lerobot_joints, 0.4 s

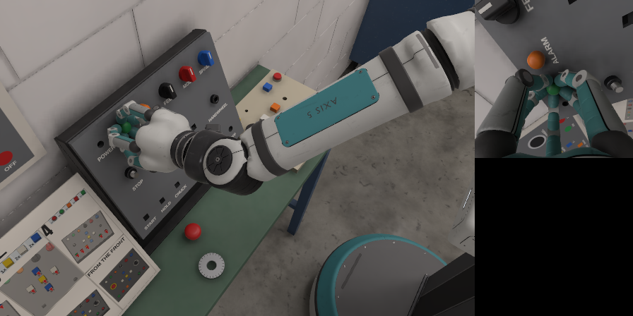R joints -44 41 87 -99 42 23, 727 422 295, 93 -1 -38, -5 99 -15, 16, tips 0 -16 145, 15 -5 145, 9 13 146, -10 13 145, -16 -5 146. Torso joints 774. Base. Camera 340 665 831, 30 -47 -83, -82 -58 4
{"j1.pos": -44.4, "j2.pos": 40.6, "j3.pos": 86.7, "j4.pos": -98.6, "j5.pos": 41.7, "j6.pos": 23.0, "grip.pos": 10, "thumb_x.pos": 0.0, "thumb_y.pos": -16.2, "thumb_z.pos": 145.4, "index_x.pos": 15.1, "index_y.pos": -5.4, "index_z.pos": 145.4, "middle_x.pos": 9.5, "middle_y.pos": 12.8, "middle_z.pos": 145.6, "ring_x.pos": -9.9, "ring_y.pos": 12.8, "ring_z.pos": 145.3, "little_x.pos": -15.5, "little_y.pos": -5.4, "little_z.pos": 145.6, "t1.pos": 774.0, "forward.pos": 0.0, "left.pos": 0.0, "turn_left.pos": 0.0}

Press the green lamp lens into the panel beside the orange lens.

{"j1.pos": -44.3, "j2.pos": 40.7, "j3.pos": 86.7, "j4.pos": -98.7, "j5.pos": 41.7, "j6.pos": 23.1, "grip.pos": 15, "thumb_x.pos": 0.0, "thumb_y.pos": -21.3, "thumb_z.pos": 145.8, "index_x.pos": 19.7, "index_y.pos": -7.1, "index_z.pos": 146.1, "middle_x.pos": 12.4, "middle_y.pos": 16.4, "middle_z.pos": 145.9, "ring_x.pos": -12.1, "ring_y.pos": 16.2, "ring_z.pos": 146.0, "little_x.pos": -20.3, "little_y.pos": -7.0, "little_z.pos": 146.2, "t1.pos": 774.1, "forward.pos": -0.3, "left.pos": 0.1, "turn_left.pos": 0.0}
